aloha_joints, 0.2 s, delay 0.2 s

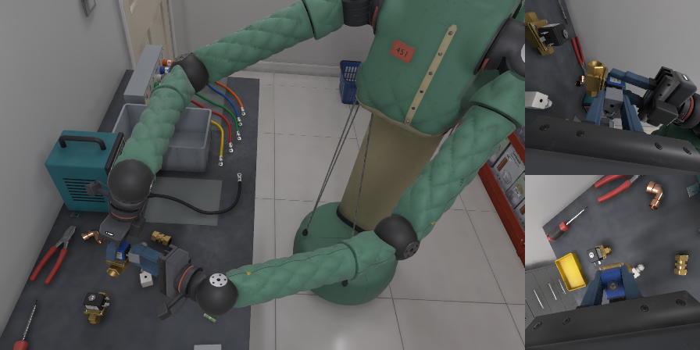R joints 60 37 -57 83 -132 87 -79, 974 -296 164, 35 -10 -93, -85 -44 -27, 30. L joints 42 -3 -31 63 -86 51 3, 950 -245 164, 21 -98 -7, -24 -12 96, 27. Torso joints 810. Camera 1147 204 940, -56 -38 -74, -62 78 7
[0.740, -0.053, -0.539, 1.105, -1.508, 0.886, 0.052, 0.25, 1.056, 0.644, -0.992, 1.450, -2.310, 1.514, -1.385, 0.27, 0.810]

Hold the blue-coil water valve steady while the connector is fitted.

[0.753, -0.074, -0.533, 1.068, -1.496, 0.884, 0.018, 0.00, 1.054, 0.645, -0.989, 1.456, -2.303, 1.513, -1.386, 0.18, 0.811]
